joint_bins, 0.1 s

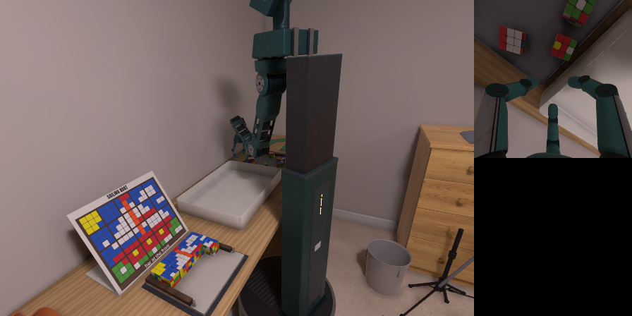R joints 17 15 101 -26 -85 -144, 473 -167 889, -1 0 -100, -53 85 0, 58, tips 0 -37 152, 32 19 153, -32 19 153. Torso joints 723. Base. Camera -584 768 1443, 71 -60 -38, -66 -75 -7

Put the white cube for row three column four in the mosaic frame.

137 139 107 126 135 135 100 128 128 128 128 128 128 128 128 128 128 128 128 128
